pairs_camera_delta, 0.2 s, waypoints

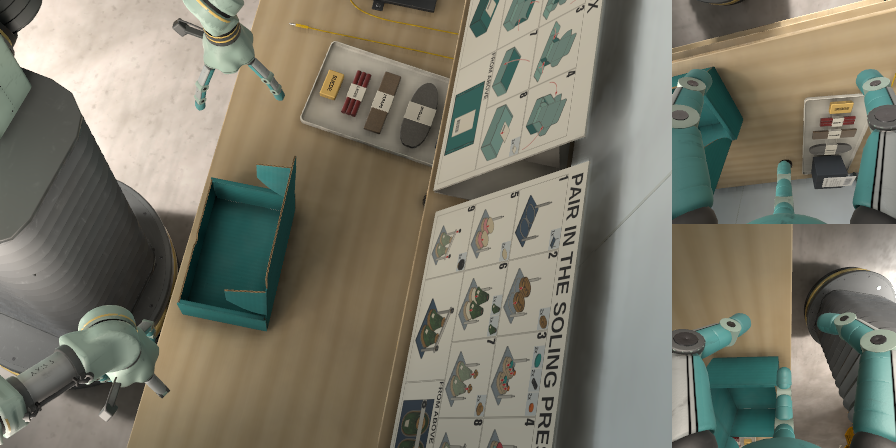R -326 240 1459, -2 33 94, -72 -66 21, 74, tips 0 -45 147, 39 23 147, -39 23 146. L -176 -261 1577, 6 36 93, -10 -92 37, 142, tips 0 82 147, 71 -41 147, -71 -41 147. Base. Camera 1593, 4 -35 -94

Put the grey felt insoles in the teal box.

R: position x=+5 y=-5 z=+2 rotation rx=-0.4 ry=-0.3 rz=+0.0 grip=-1 thumb thumb_x=+0 thumb_y=+0 thumb_z=+0 index index_x=+1 index_y=+0 index_z=+0 middle middle_x=+0 middle_y=+0 middle_z=+0 | L: position x=+4 y=-4 z=+6 rotation rx=-0.3 ry=-0.4 rz=+0.0 thumb thumb_x=+0 thumb_y=+0 thumb_z=+0 index index_x=+0 index_y=+0 index_z=+0 middle middle_x=+0 middle_y=+0 middle_z=+0 | base forward=+16 left=+43 turn_left=-4.2
